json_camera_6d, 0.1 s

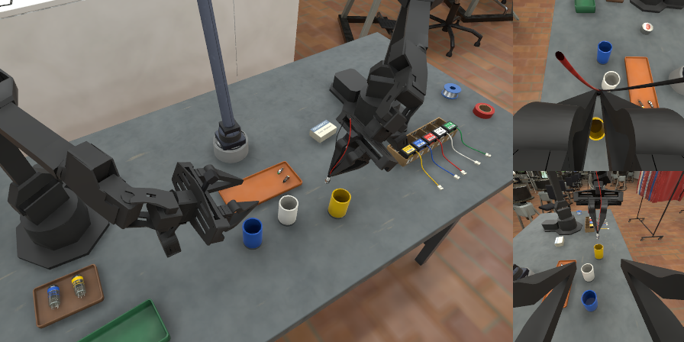R -22 41 624, 78 -5 63, 50 65 -57, 53. L 163 1 742, -57 70 44, -43 -71 57, 5. Camera 750, 0 -65 -76
{"right": {"position": [-0.022, 0.041, 0.624], "rotation": [0.378, -0.757, -0.533, 0.502, 0.651, -0.569], "gripper": 0.053}, "left": {"position": [0.163, 0.001, 0.742], "rotation": [-0.705, -0.131, -0.697, -0.427, -0.706, 0.565], "gripper": 0.005}}

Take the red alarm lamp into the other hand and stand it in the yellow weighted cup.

{"right": {"position": [-0.028, 0.040, 0.621], "rotation": [0.378, -0.757, -0.533, 0.505, 0.651, -0.567], "gripper": 0.053}, "left": {"position": [0.188, 0.007, 0.769], "rotation": [-0.778, -0.045, -0.627, -0.417, -0.709, 0.568], "gripper": 0.000}}
